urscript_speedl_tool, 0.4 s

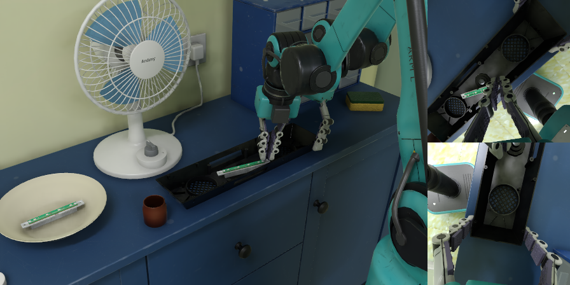R 214 576 981, -19 97 -15, -61 0 79, 100. L 121 547 872, -7 98 17, 99 5 9, 5. Camera 599, 0 52 86, 100 0 0

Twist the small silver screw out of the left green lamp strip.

speedl(in_tool([0.000, 0.000, 0.000, 0.00, 0.00, 0.00]), a=5) # right
rq_move(45) # right
speedl(in_tool([-0.001, -0.009, 0.000, 0.31, -0.09, -1.68]), a=5) # left
rq_move(255) # left
